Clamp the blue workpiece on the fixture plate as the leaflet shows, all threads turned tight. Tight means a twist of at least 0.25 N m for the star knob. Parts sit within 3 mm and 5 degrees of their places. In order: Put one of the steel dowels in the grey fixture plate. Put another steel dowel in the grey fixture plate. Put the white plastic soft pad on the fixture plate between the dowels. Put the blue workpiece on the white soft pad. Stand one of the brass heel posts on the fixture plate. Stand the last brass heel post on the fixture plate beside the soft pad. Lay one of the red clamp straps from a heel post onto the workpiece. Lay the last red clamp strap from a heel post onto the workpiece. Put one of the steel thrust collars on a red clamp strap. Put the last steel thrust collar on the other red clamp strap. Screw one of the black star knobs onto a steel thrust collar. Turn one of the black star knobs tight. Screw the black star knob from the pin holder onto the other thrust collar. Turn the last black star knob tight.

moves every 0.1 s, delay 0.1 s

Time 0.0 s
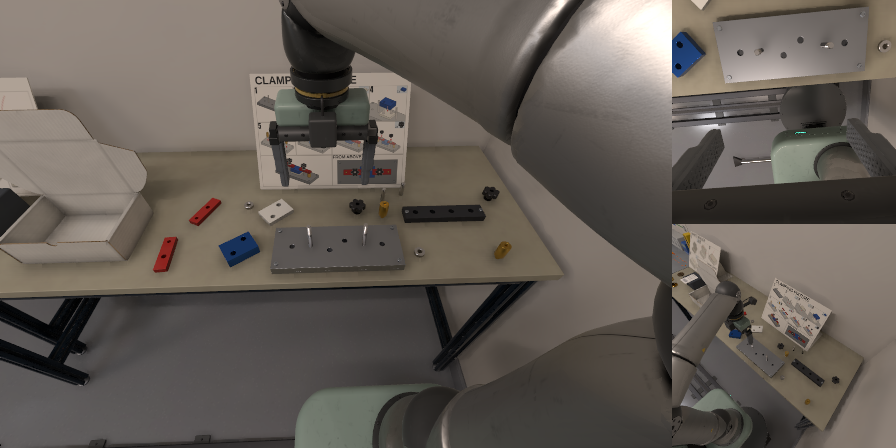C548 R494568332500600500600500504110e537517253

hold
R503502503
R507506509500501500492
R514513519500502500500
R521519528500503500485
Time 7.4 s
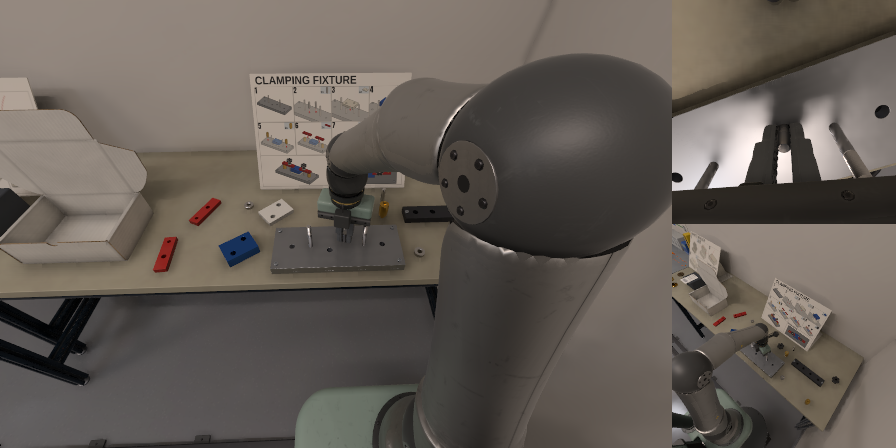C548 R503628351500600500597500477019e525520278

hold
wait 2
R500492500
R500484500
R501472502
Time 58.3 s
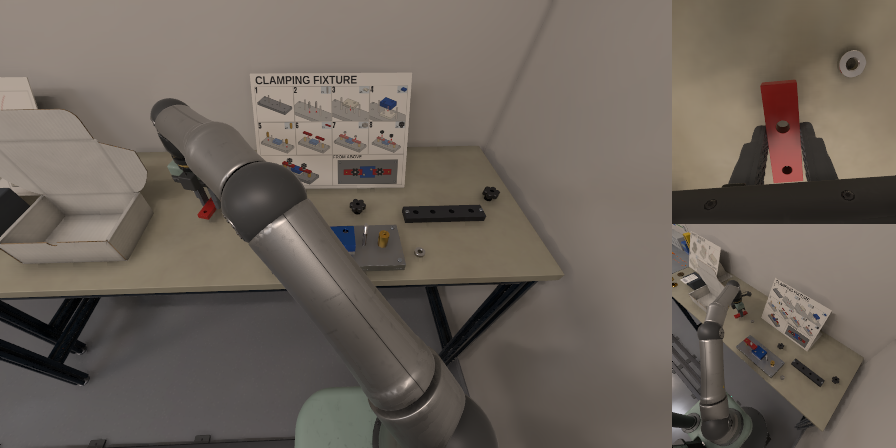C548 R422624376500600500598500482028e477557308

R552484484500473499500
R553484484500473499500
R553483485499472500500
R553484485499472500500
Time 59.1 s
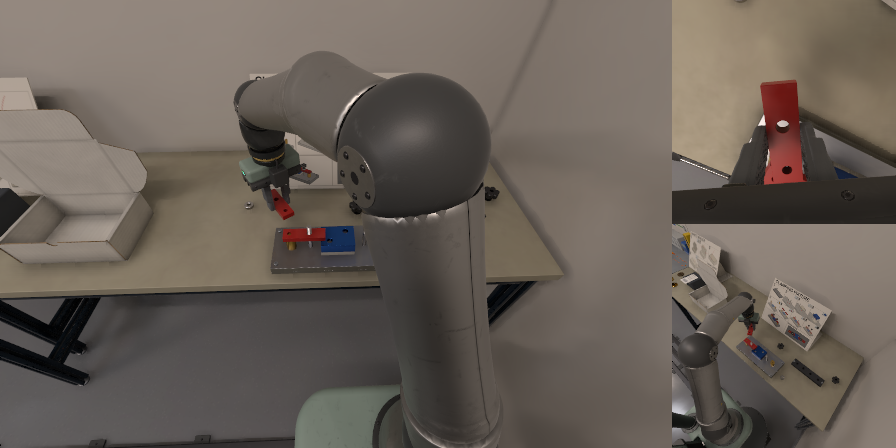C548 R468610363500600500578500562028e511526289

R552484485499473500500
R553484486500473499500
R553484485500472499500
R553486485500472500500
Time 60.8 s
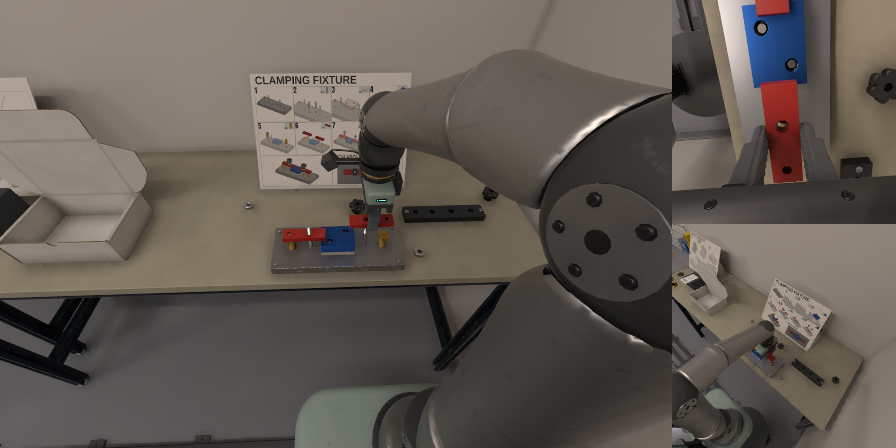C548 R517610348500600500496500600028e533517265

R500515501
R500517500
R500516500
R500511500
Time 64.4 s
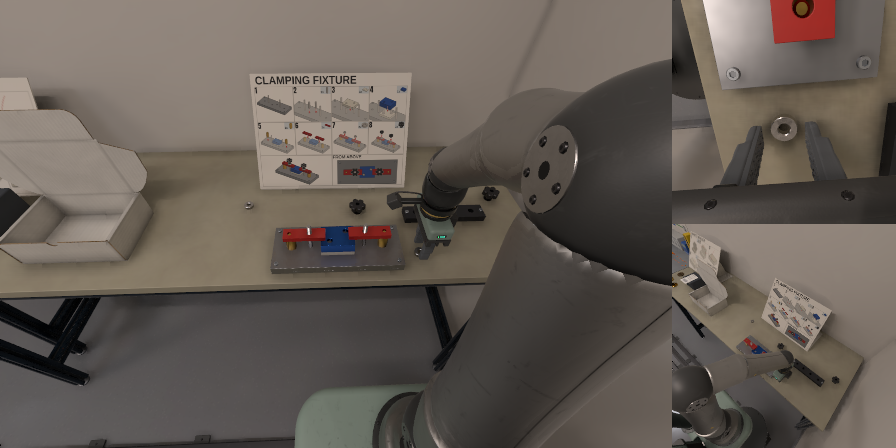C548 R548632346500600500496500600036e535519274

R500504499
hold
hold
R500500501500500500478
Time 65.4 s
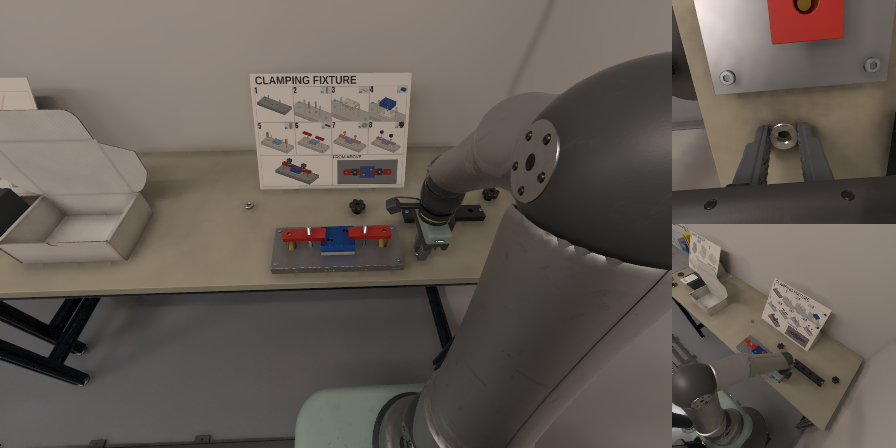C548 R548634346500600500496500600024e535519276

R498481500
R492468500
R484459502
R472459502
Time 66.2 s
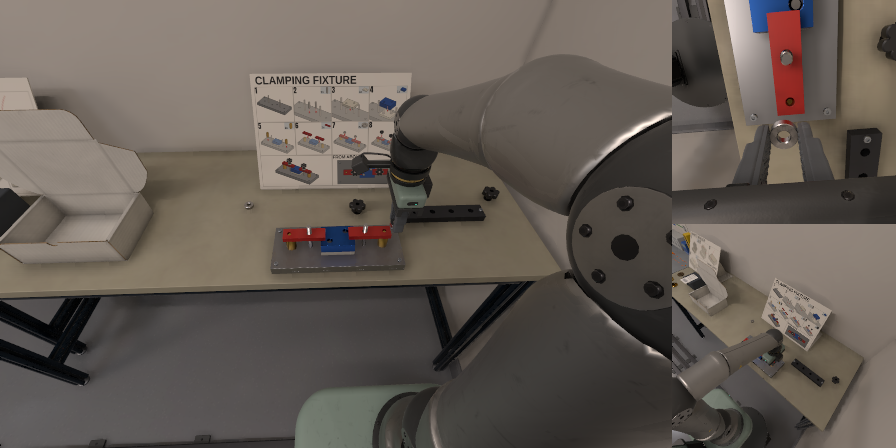C548 R528609347501600501496500600024e535517263

R464491503
R478501502
R491508501
R498507500
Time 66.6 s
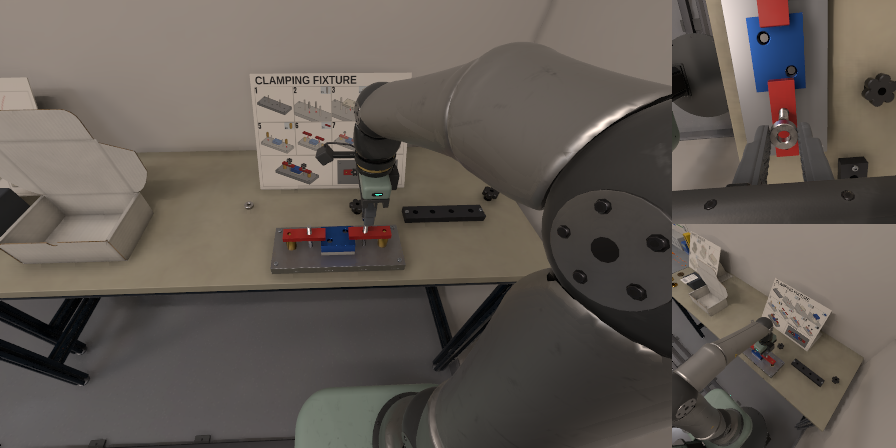C548 R515607348500600500496500600024e533517265

hold
R501500500
hold
hold
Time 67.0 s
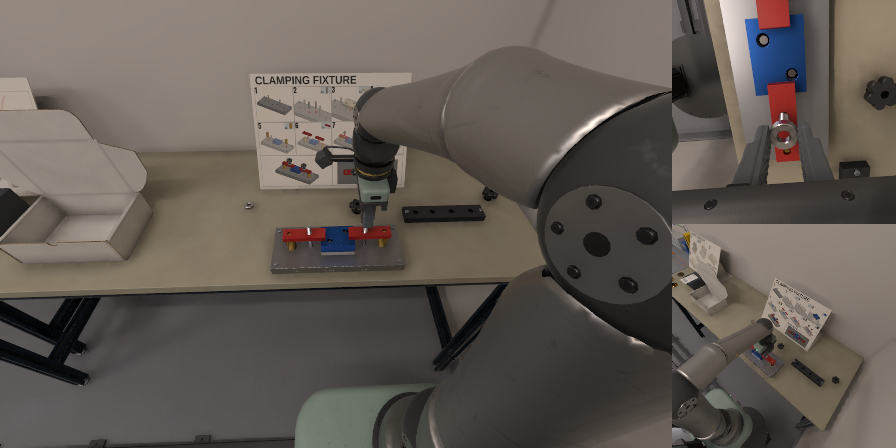C548 R514608348500600500496500600024e533517265

hold
R500503500
R500506500
R500508500
R500510500
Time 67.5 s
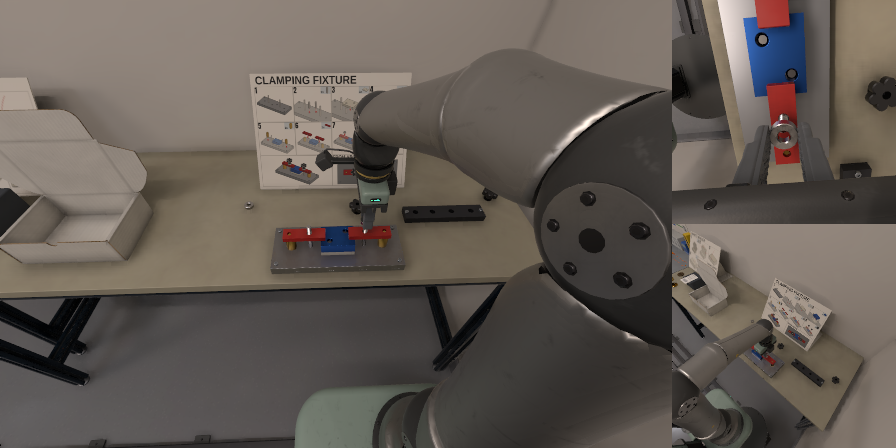C548 R515609348500600500496500600024e532517266

R500512500
R500514500
R500512500
R500508500
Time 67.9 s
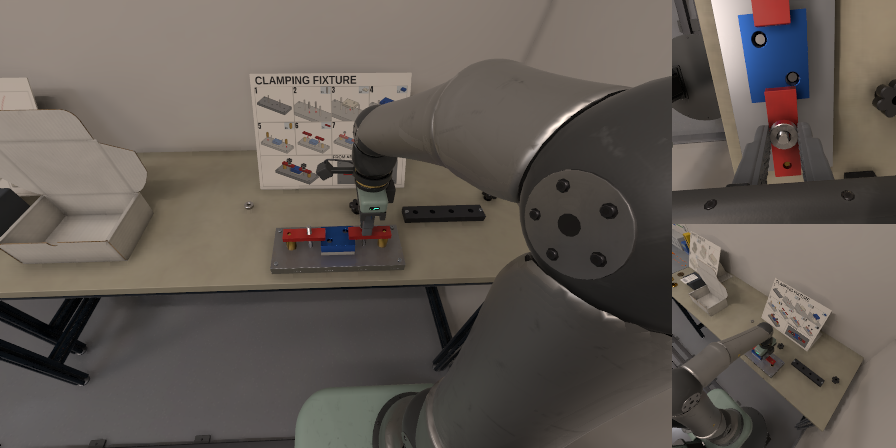C548 R515615348500600500496500600024e532518268

R500504500
hold
hold
R500501500500500500513
hold
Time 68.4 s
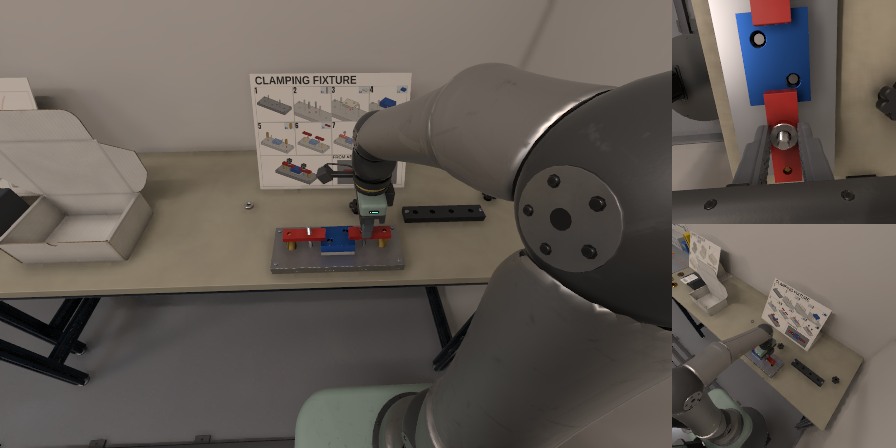C548 R515617349500600500496500600024e532518269

hold
hold
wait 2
R500492500
R499483500
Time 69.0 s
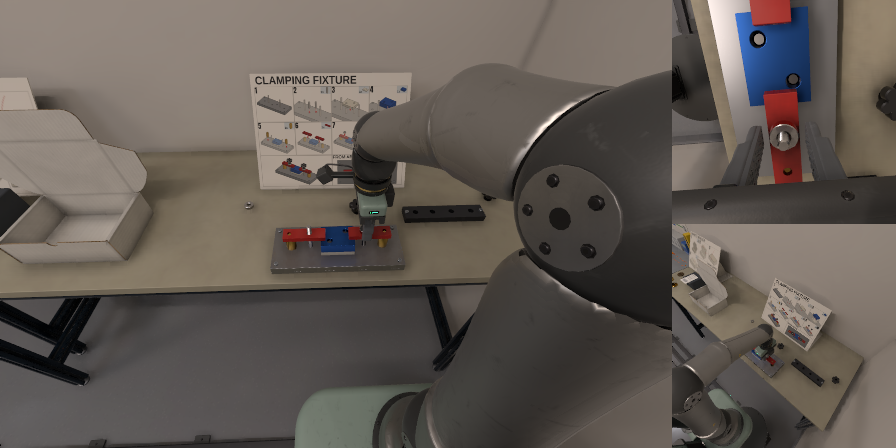C548 R515616348500600500496500600037e532518269

R495471502500499500500
R488463506500498500500
R476468512500497500500
R465480517499496500500
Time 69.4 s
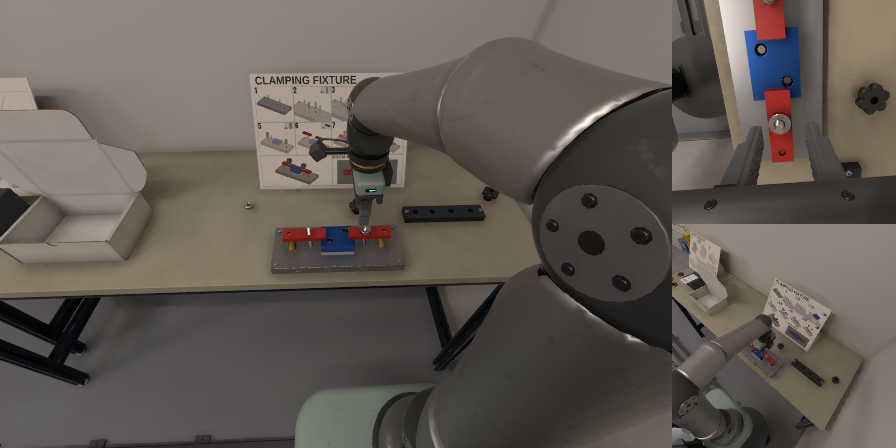C548 R511603350500600501494499600037e532517266

R458496520499496500500
R456507521500496500506e479507528
R456513521500496500500
R455515521500496500500
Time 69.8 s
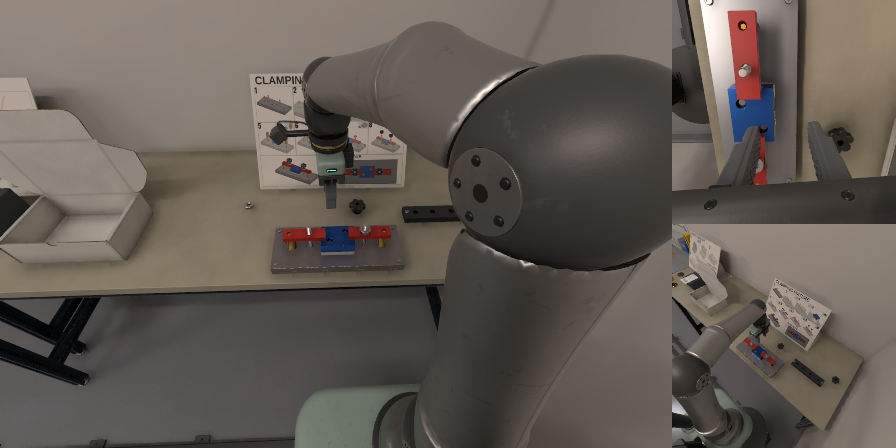C548 R492602359500600500488500599043e526519276

R457516521501496501500
R457516521501496501500
R457516521500496500500
R457517521500496500506
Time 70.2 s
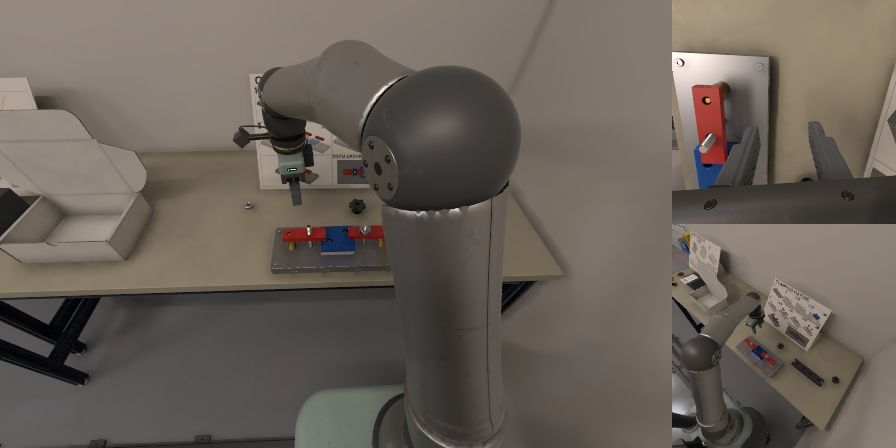C548 R473609368500600500482500598043e515525290

R457516521501496501500
R457515520501496501500
R457517521500496500500
R458518520500496500500
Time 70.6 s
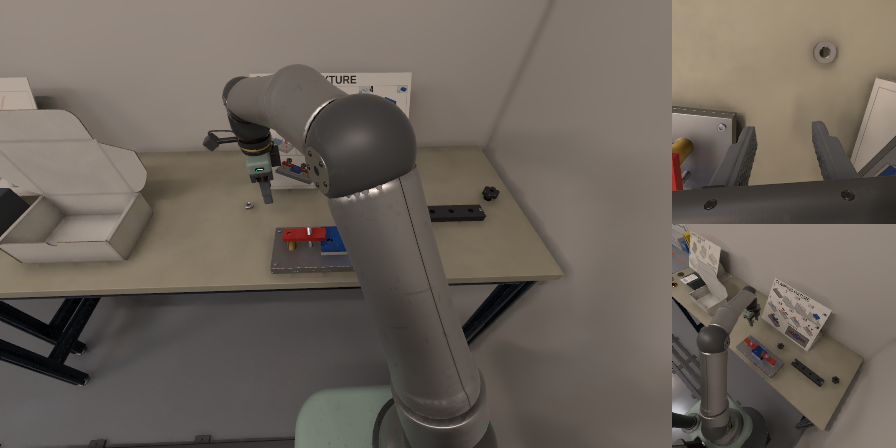C548 R456615376500600500476500597049e504535303

R463519517501497500500
R471518514501497501500
R483516509
R494513504
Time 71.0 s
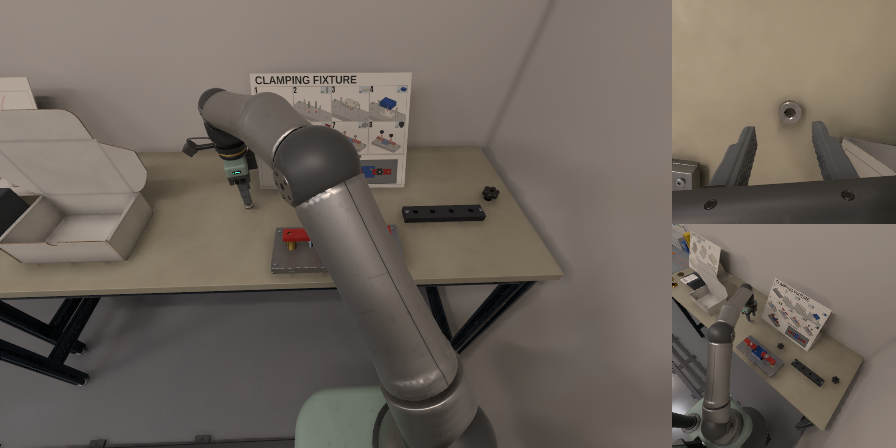C548 R439624385500600500471500596049e493548313

R498507500
hold
hold
hold
R501503501500500500494
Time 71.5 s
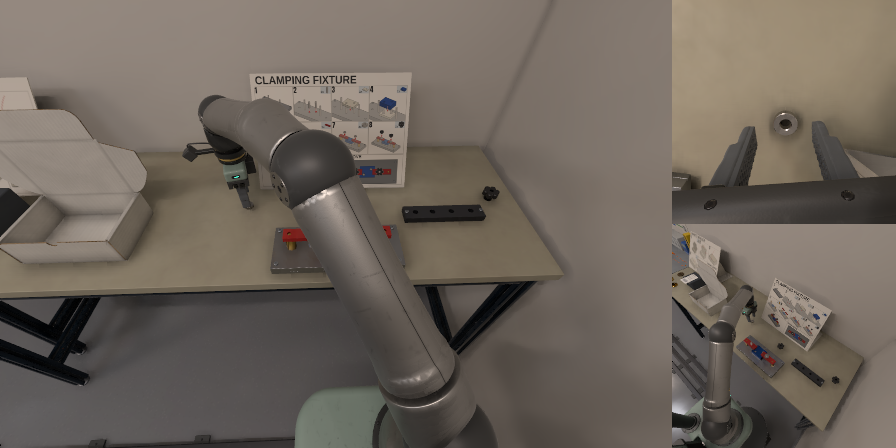C548 R438627385500600500471500596049e491550314

R501507501500500500488
R501512501
R500515500
R500514500
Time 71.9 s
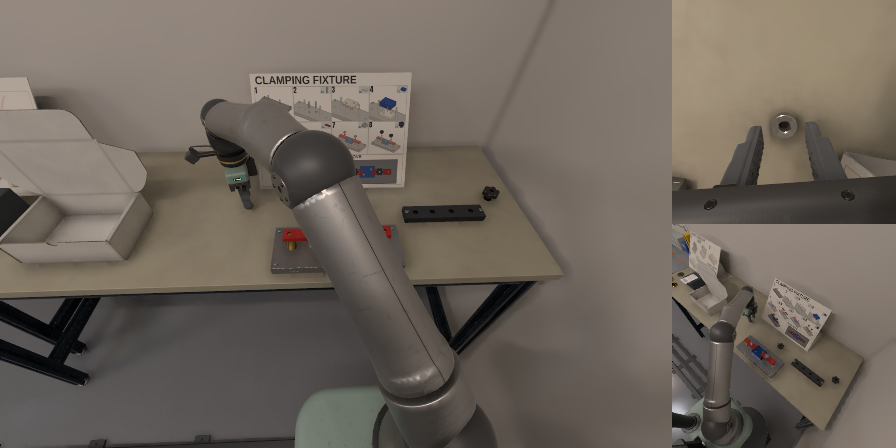C548 R438629385500600500471500596037e491551315

R500509500
R500504500
hold
R500500500
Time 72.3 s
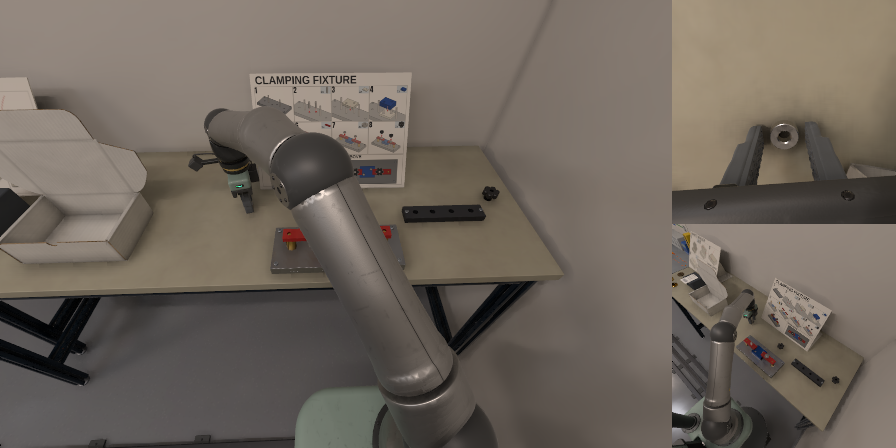C548 R438634385500600500471500596037e491552315

R500500500500500500478
hold
hold
hold
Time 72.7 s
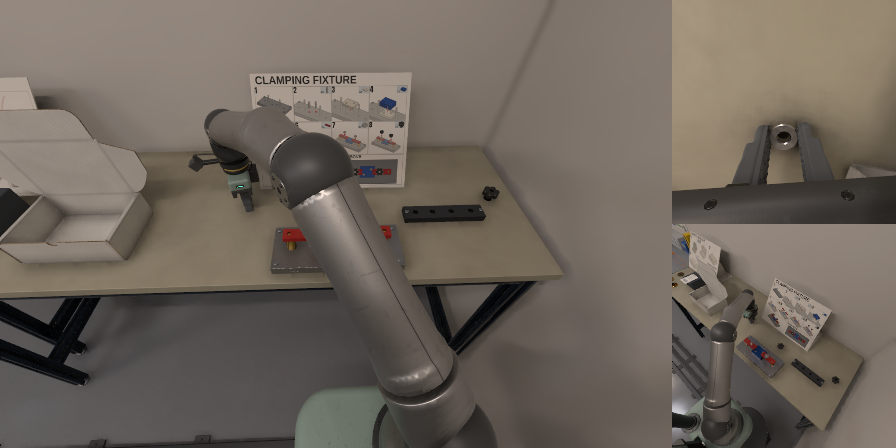C548 R438634385500600500471500596024e491552315

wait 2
R500492500
R501484499
R508479494
R516479487e510479483
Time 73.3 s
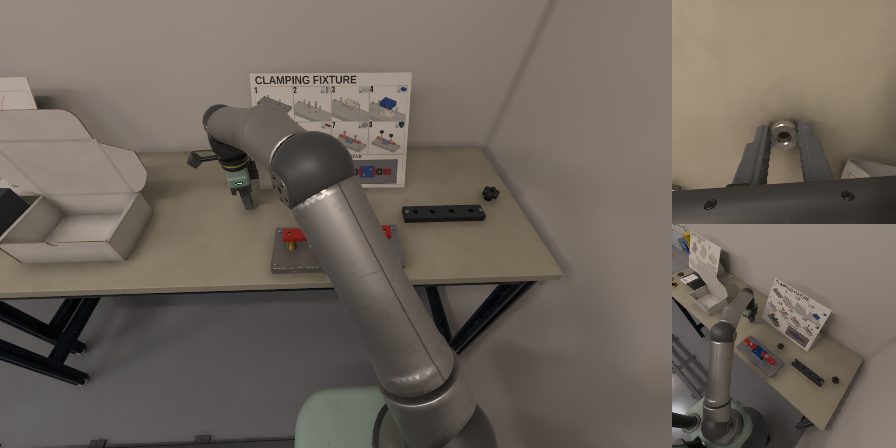C548 R438631385500600500471500596024e492550315

R526477478
R534477470
R540478468
R539479467
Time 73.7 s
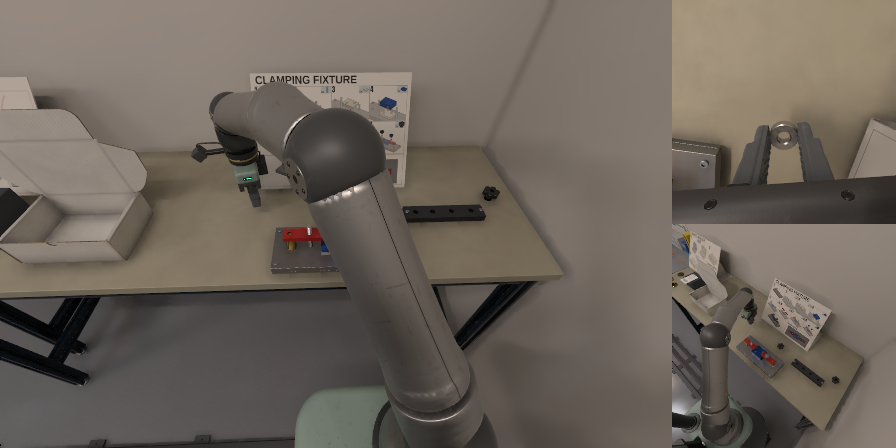C548 R449621376499600501471499596024e500538304

R538479467
R539479466
R540480466
R539482467
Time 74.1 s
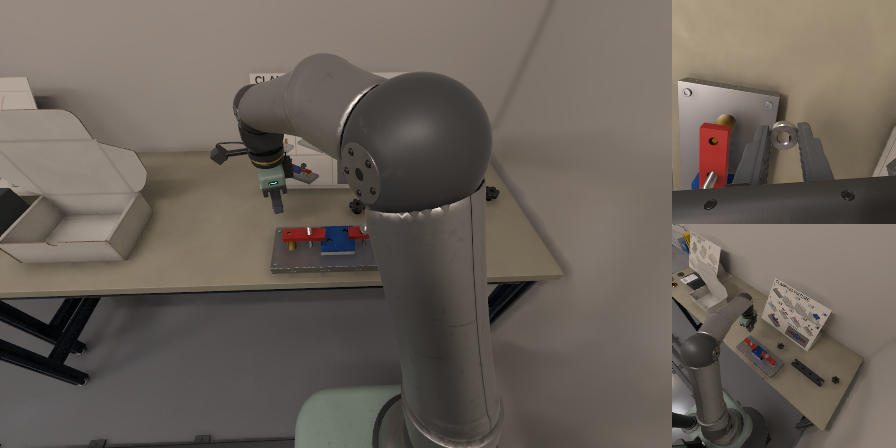C548 R467612361499600501471499596024e513525288

R535486471
R528492477
R516501487
R506507495
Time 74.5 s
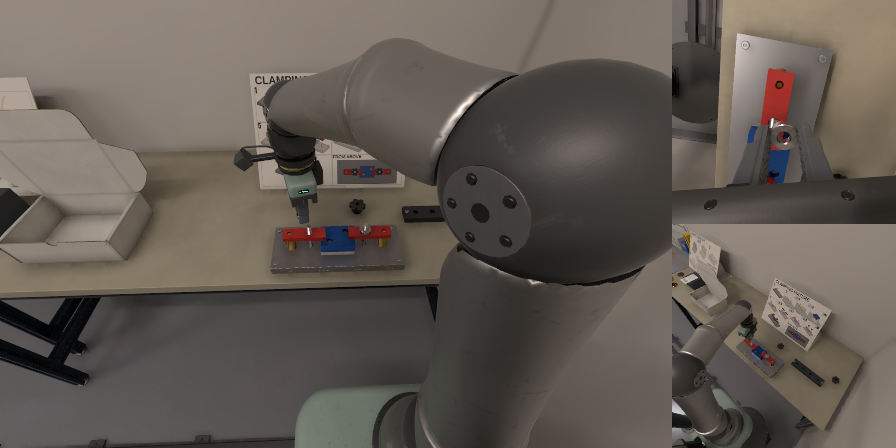C548 R480606350499600501471499596024e525519273

R502507499
hold
hold
hold
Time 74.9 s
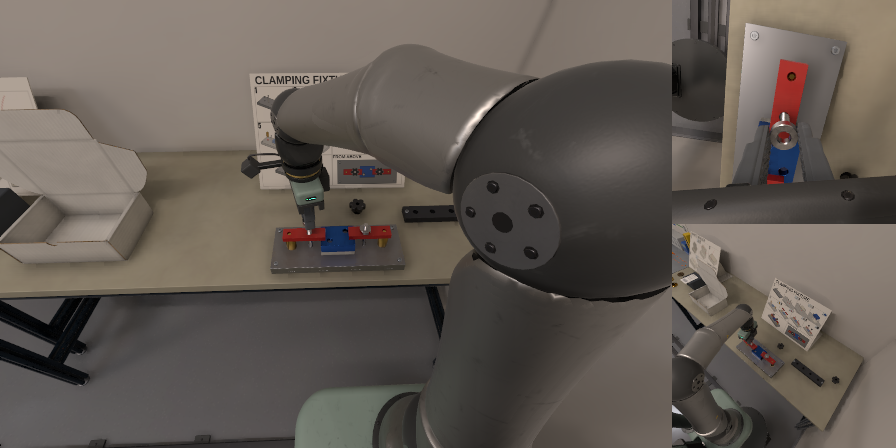C548 R484608347500600500471500596024e525519273

R499503500
R499506500
R500508500
R500509500
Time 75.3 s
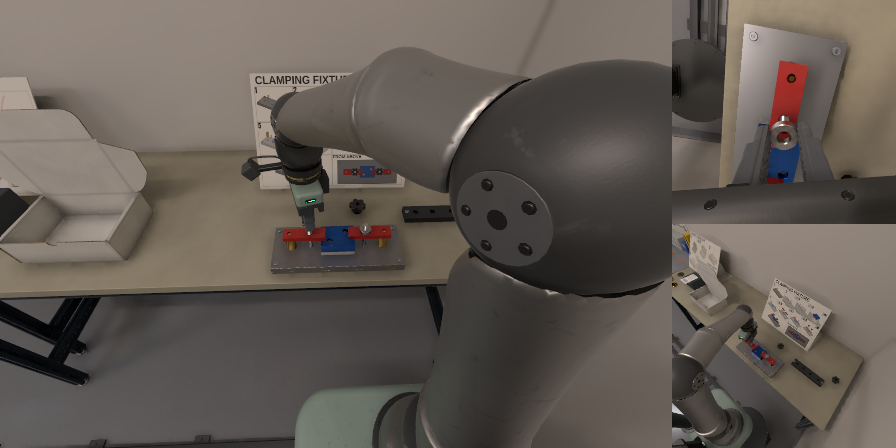C548 R483610347500600500471500596024e525519273

R500512501
R500514500
R500512500
R500508500
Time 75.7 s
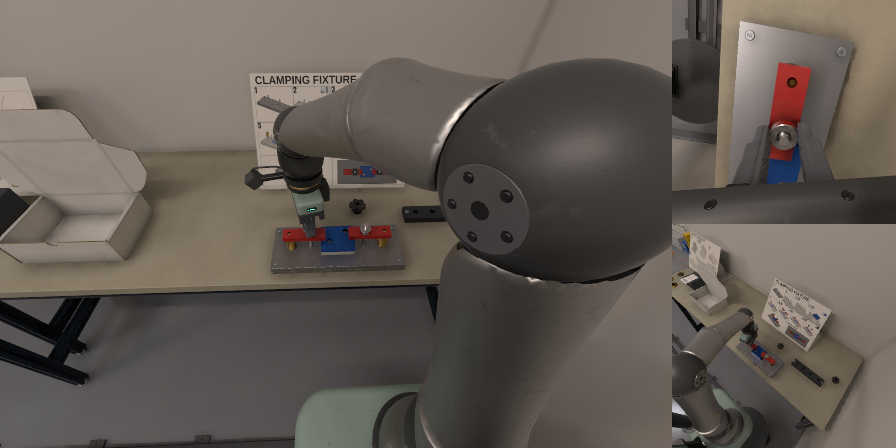C548 R483615347500600500471500596024e524519275

R500504500
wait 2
R500501500
R500501500500500500513
hold
